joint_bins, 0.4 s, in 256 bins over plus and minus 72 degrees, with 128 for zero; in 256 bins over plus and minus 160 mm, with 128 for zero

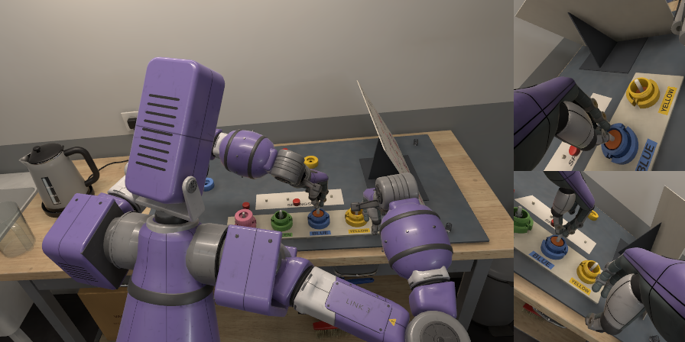R joints 150 111 -103 131 89 -73 5, 359 -377 125, 1 0 -100, 96 29 1, 32, tips 15 23 124, 24 70 125, 6 70 125, -10 40 66. L joints 129 -9 -96 92 63 -77 86, 443 -221 97, 0 0 -100, -94 35 0, 0, tips 16 -40 124, 24 -53 125, 6 -55 125, -10 -41 60. Torso joints 410. Base. Camera -382 -394 855, 74 31 -59, 30 -95 -12

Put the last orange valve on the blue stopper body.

128 128 128 128 128 128 128 85 128 128 128 128 128 128 128 128 128 128 128 128 128 128 128 128 128 128 128 31 127 137 129 128 120 128 129 122 128 128 129 132 128 128 128 128
